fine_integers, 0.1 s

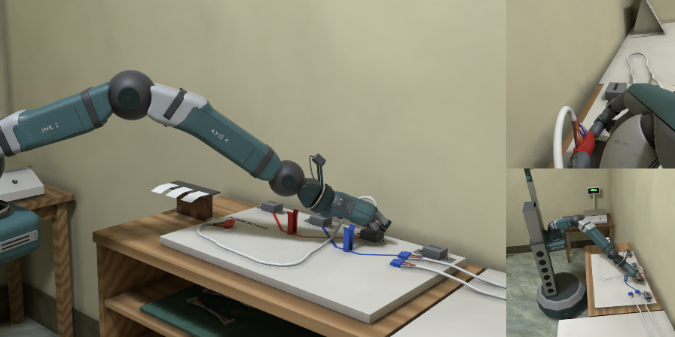R 559 -659 48, 75 -15 -64, -19 -98 0, 13, tips 19 27 108, 17 64 109, 7 46 62. Base. Camera -754 -1106 505, 84 48 -24, 50 -86 2
55856,-65918,4778,27574,-2626,12938,1349,1928,2651,10811,1736,6426,10937,655,4573,6217,0,0,0

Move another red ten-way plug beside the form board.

55851,-65916,4213,27606,-2624,12941,0,2103,5360,9208,2320,3890,9200,658,4571,6226,-2,0,-1
